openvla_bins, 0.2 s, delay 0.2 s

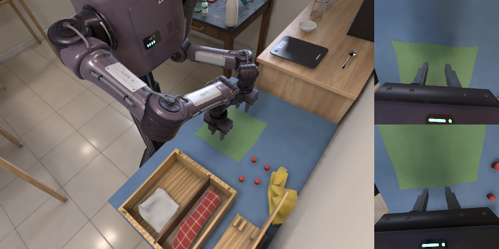R 130 43 969, 9 59 80, 74 50 -45, 36. L 255 -78 1049, 10 59 80, 75 48 -45, 37. Base. Camera 901, -10 -59 -80

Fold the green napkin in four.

129 128 128 128 128 128 85 128 128 128 128 128 128 85 128 128 128
